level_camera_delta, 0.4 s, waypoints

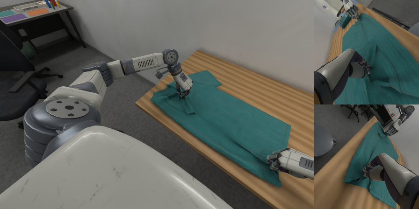R 456 519 72, 9 99 11, -77 0 64, 0, tips 14 44 125, 22 46 124, 7 53 127, -13 47 122, -27 49 109. L 137 513 435, 5 100 6, -78 0 63, 0, tips 14 -39 125, 21 -49 125, 4 -50 126, -12 -47 122, -28 -49 109. Base. Head 39 54. Camera 559, 0 81 58, 100 0 0

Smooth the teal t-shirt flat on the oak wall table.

R508501501t506541477i496481489m498484492r500500500l500500500 L514496517493500505501t507459477i497523488m501513493r500500500l500500500 B500500500
